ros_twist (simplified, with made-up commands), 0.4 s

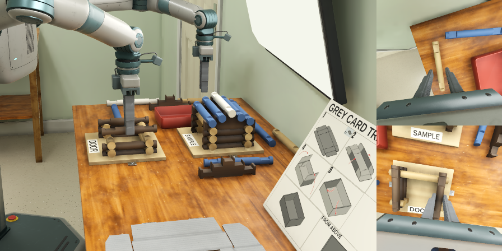R 540 -207 88, 0 0 -100, 39 -92 0, 23. L 670 367 67, 0 -1 -100, 27 -96 1, 40. Base. Camera 956 -1640 620, -16 93 -33, 98 17 2

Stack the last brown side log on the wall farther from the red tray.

right_twist: {linear: {x: 0.001, y: 0.000, z: -0.039}, angular: {x: 0.00, y: 0.00, z: 0.00}}
right_gripper: {position: 0.000}
left_twist: {linear: {x: -0.001, y: 0.000, z: -0.089}, angular: {x: 0.00, y: 0.00, z: 0.00}}
left_gripper: {position: 0.040}
cmd_vel: {linear: {x: 0.000, y: 0.000}, angular: {z: 0.000}}
